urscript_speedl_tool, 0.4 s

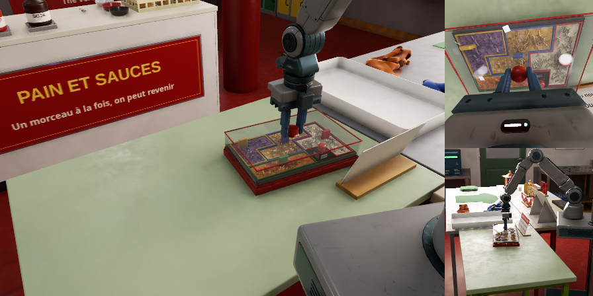R 162 446 734, -1 100 0, 92 1 39, 31. Base. Camera 536, -1 56 83, 100 2 0

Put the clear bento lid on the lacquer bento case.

speedl(in_tool([-0.002, 0.000, 0.004, 0.02, 0.00, 0.00]), a=5)
rq_move(134)
set_base([0.000, 0.000, 0.000])
